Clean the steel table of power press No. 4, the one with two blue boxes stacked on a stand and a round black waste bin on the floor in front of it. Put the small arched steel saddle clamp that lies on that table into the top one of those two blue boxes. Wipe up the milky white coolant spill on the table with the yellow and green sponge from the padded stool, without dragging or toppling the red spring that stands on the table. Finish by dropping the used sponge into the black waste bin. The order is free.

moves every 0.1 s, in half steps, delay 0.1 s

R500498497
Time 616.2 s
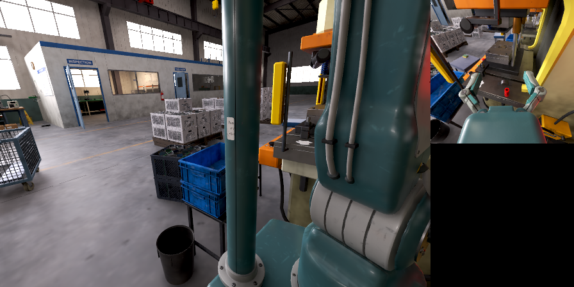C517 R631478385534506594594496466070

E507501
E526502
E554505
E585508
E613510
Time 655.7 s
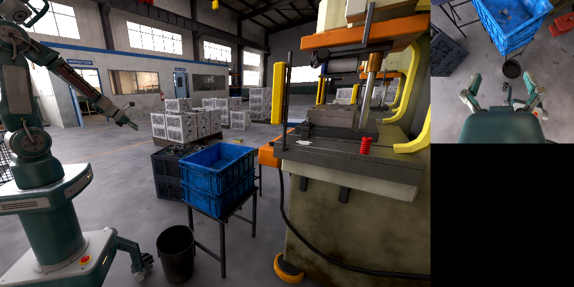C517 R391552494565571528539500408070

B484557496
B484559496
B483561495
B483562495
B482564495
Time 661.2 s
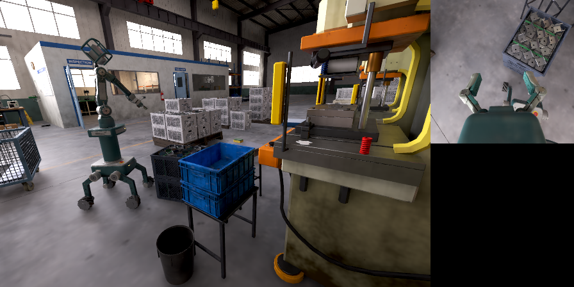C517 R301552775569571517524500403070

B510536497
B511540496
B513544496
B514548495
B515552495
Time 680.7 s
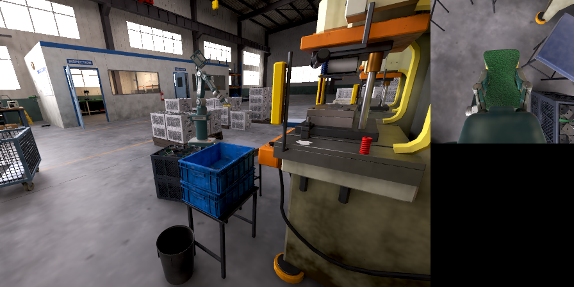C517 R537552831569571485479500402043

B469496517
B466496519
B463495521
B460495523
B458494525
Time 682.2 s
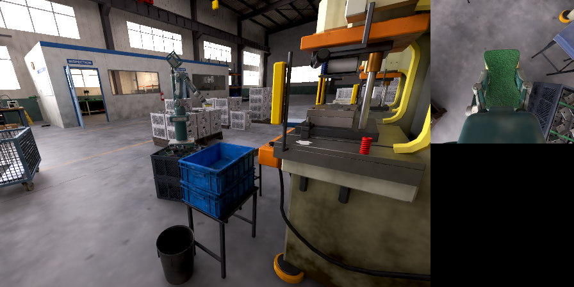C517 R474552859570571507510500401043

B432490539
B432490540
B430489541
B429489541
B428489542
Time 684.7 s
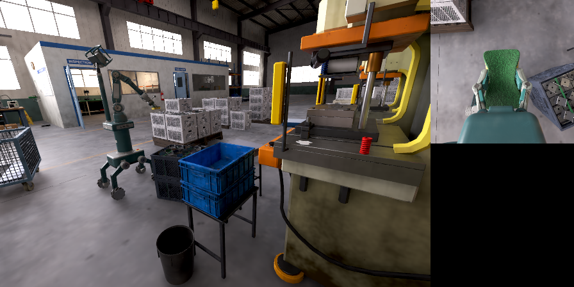C517 R305551836544571555578500437043

B444492533
B446493531
B448493530
B451493529
B454493528
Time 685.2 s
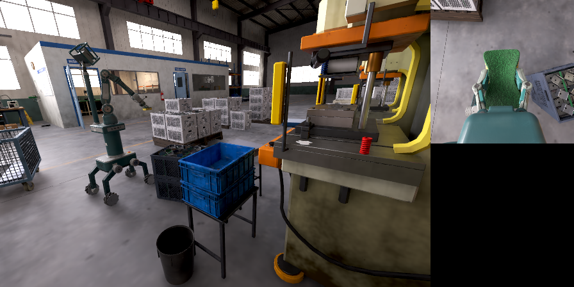C517 R283551821537571560585500447043

B456494525
B459495523
B462495522
B465496521
B468496519
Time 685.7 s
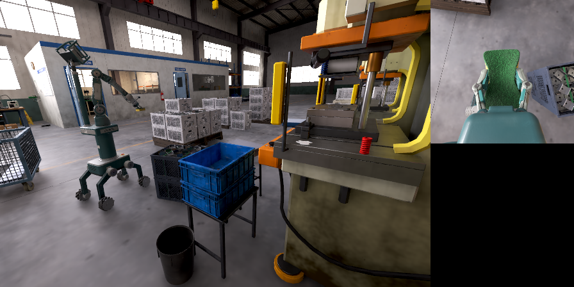C517 R267551808531571563590500456043

B471496517
B475497514
B478497512
B481498511
B485498509
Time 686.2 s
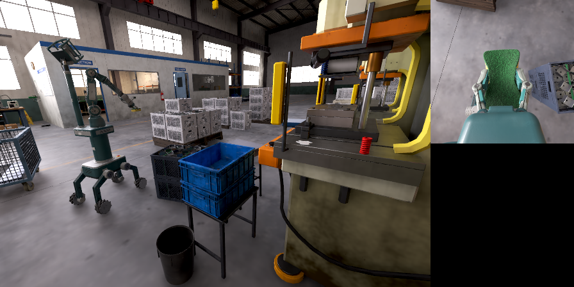C517 R259552799528571565592500461043

B489499507
B492499505
B495500503
B498500501
B498498500
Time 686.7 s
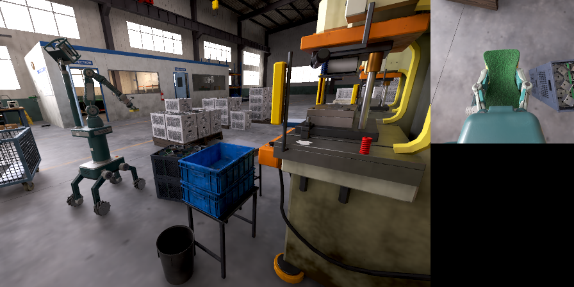C517 R255552796526571565593500463043

B496496500
B493493500
B491491500
B488488500
B486486501
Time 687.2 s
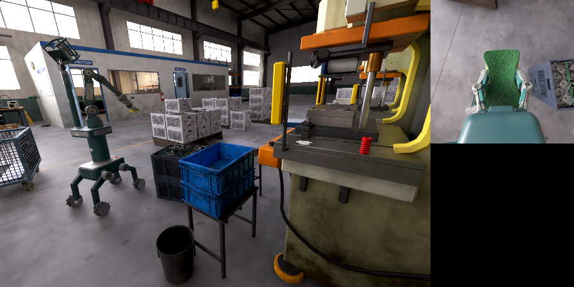C517 R257551792526571565593500463043

B483484501
B481482501
B479479501
B477477501
B474475500
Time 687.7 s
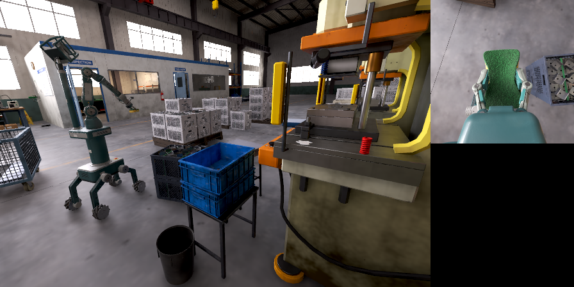C517 R262551779526571565593500463043

B472473500
B470470501
B468468502
B466467502
B464465501
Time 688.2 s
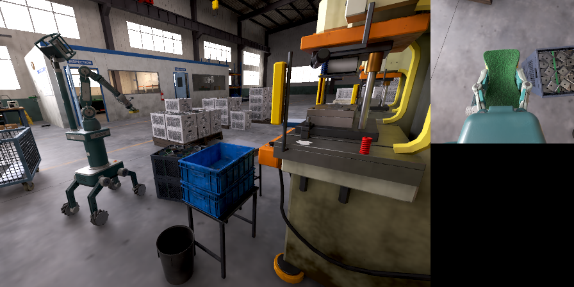C517 R271552758526571565593500463043

B463463501
B461461501
B459459501
B457458502
B455456502
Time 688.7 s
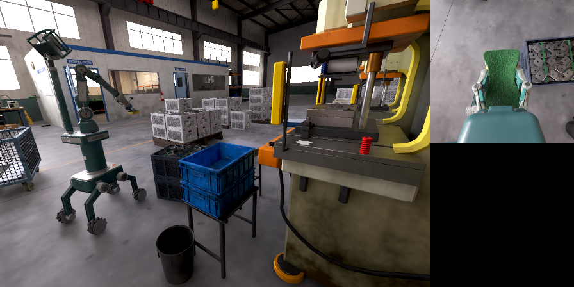C517 R282551730525571566593500464043

B454455501
B453454501
B452453502
B451451502
B450450502
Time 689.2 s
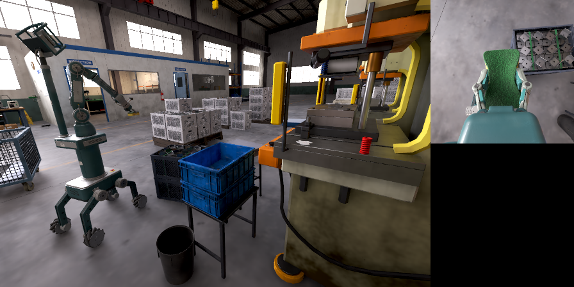C517 R296551698525571566593500464043

B449450502
B448449502
B448449501
B447448501
B446447502
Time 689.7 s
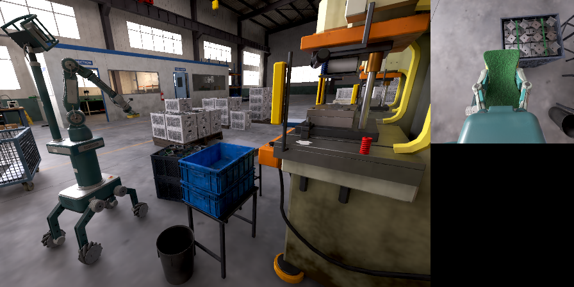C517 R312552662525571566594500465043

B446447502
B446447502
B446447502
B447447502
B447447502
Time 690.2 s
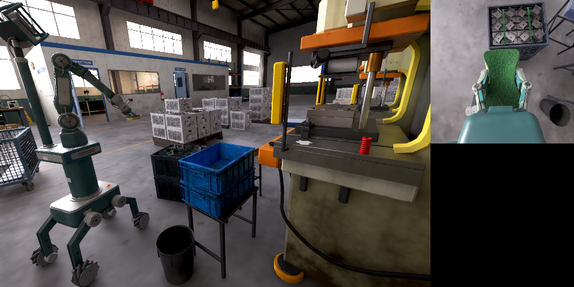C517 R328551624524571566594500466043

B447447502
B447448502
B447448502
B448449502
B449450501
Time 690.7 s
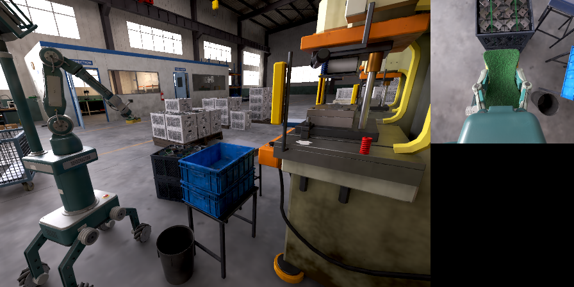C517 R345552587524571566594500466043

B450451501
B451452502
B452453502
B453454502
B454455502
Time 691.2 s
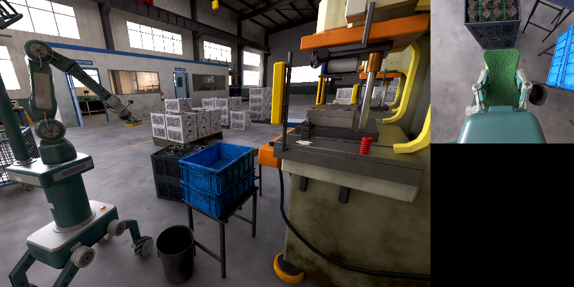C517 R361552553523571566594500467043

B455456501
B457457501
B459459502
B461461502
B462463501
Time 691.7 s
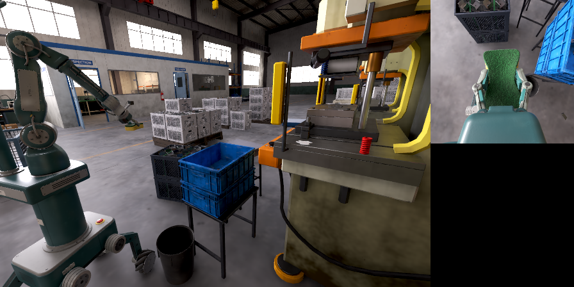C517 R374552523523571567595500468043

B464465501
B465466501
B468468501
B470470501
B472473501
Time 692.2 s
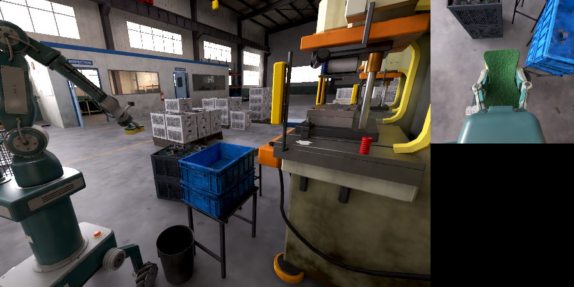C517 R386552499522571567595500468043

B474475501
B476477501
B478479501
B481481500
B483483500
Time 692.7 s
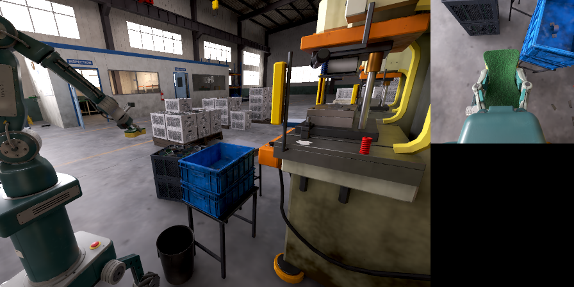C517 R393552483522571567595500468043

B486486501
B488488501
B491491500
B493493500
B496496500
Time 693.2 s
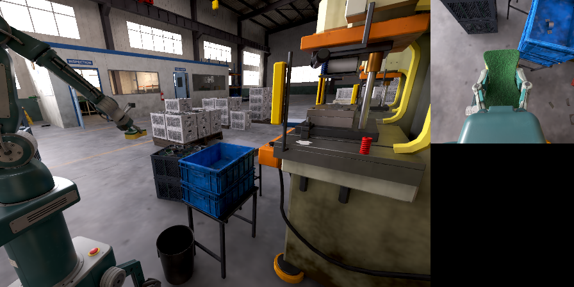C517 R398552474522571567595500468043

B498498500
hold
hold
hold
B500497500
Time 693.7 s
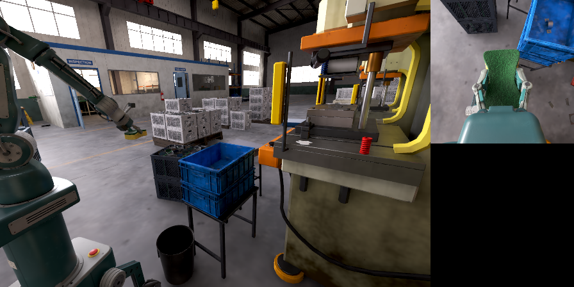C517 R398552473522571567595500468043

B499491500
B499483501
B498476501
B498469501
B497463501
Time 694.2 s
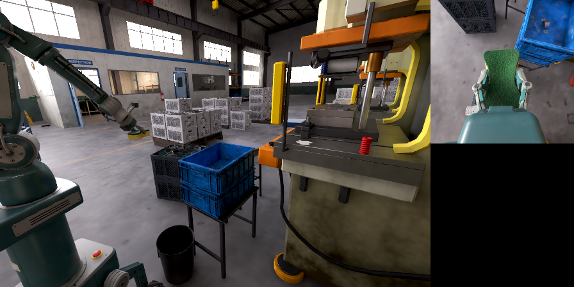C517 R405551470522571567595500469043

B497457502
B496452502
B496447502
B495442502
B495438503
